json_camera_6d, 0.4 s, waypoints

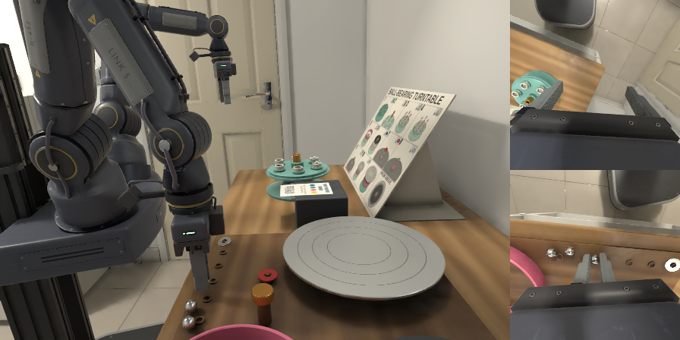R -84 170 506, 8 96 28, -10 -27 96, 16. L -101 -238 1083, 8 96 28, -20 -26 95, 110. Base. Camera 329, -8 -96 -28
{"right": {"position": [-0.084, 0.170, 0.506], "rotation": [-0.992, 0.104, -0.070, -0.096, -0.271, 0.958], "gripper": 0.016}, "left": {"position": [-0.101, -0.238, 1.083], "rotation": [-0.976, 0.134, -0.172, -0.202, -0.256, 0.946], "gripper": 0.110}, "base": [0.000, 0.000, 0.000]}

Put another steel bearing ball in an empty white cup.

{"right": {"position": [-0.025, 0.078, 0.604], "rotation": [-0.992, 0.106, -0.071, -0.097, -0.270, 0.958], "gripper": 0.000}, "left": {"position": [-0.100, -0.238, 1.084], "rotation": [-0.976, 0.134, -0.172, -0.201, -0.254, 0.946], "gripper": 0.110}, "base": [0.000, 0.000, 0.000]}
